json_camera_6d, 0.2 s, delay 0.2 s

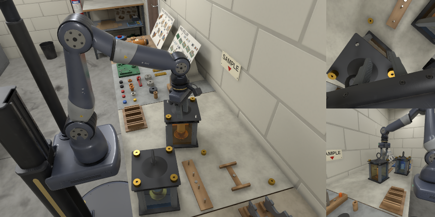R 82 18 877, 12 79 60, -51 57 -65, 41. Base. Camera 1652, -5 -78 -63
{"arm": {"position": [0.082, 0.018, 0.877], "rotation": [0.852, 0.230, -0.470, -0.510, 0.568, -0.646], "gripper": 0.041}, "base": [0.000, 0.000, 0.000]}

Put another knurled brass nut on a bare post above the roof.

{"arm": {"position": [0.117, 0.025, 0.869], "rotation": [0.957, -0.281, 0.076, 0.239, 0.609, -0.756], "gripper": 0.041}, "base": [0.000, 0.000, 0.000]}
